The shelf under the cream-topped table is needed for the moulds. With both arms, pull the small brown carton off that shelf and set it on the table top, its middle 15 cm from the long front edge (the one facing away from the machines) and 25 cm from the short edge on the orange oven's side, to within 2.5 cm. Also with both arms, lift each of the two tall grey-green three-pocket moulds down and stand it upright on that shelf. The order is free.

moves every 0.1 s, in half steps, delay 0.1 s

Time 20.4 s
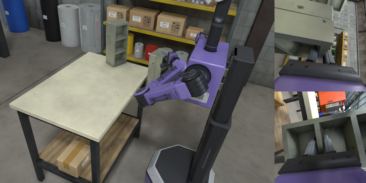C534 R558702589400502503498400501029e636640640 L561655596464505593496400504022e526669483

R498534493e502548501 L509524492e499548504
R498538493e500550500 L509528492e499550502
R498538493e500550500 L509528492e500550500
R498534493e500548500 L509526492e499548502
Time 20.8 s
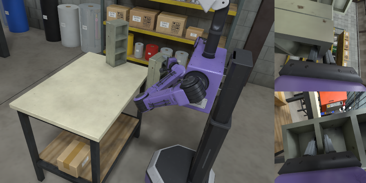C534 R558711589400502503498400501029e636649640 L561664596464505593496400504022e526678483

R498534493e500548500 L509526492e499548502
R498536493e497550501 L509526492e499550502
R498538493e500550500 L509528492e500552500
R497534495e502548501 L506526494e499550502
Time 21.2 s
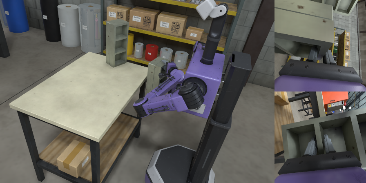C534 R558720588400502503498400501029e635658640 L561673596464505593496400504022e526687483

R497536495e502548501 L508526494e499550502
R497536495e500550500 L508526494e499550502
R498538493e498552499 L509528492e499550502
R498536493e500550500 L509528492e499550502
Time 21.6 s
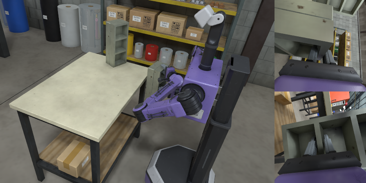C534 R558729588400502503498400501029e636667640 L561682596465505593496400504023e526696483

R498536493e502550501 L509526492e497548501
R497534495e502548501 L509524492e499548502
R497528495e506544500 L508518494e499546504
R497518495e513536500 L506510494e498540506
